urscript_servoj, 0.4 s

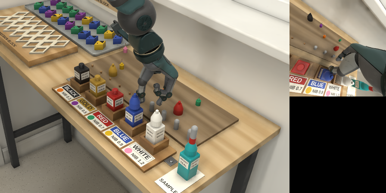R joints 7 55 94 9 0, 626 -53 87, -26 3 -97, 96 -12 -26, 15, tips 24 28 123, 15 72 126, 7 43 74. Torso joints 757. Camera 207 -632 606, 46 67 -58, 84 -53 6
servoj([0.1223, 0.9616, 1.6475, 0.1496, 0.0059])
rq_move(215)
set_thumb([0.024, 0.028, 0.123])
set_index([0.015, 0.072, 0.126])
set_middle([0.007, 0.043, 0.074])
set_torso([0.757])

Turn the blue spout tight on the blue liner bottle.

servoj([0.1212, 0.9211, 1.7574, 0.0815, 0.0014])
rq_move(200)
set_thumb([0.010, 0.021, 0.124])
set_middle([0.007, 0.043, 0.073])
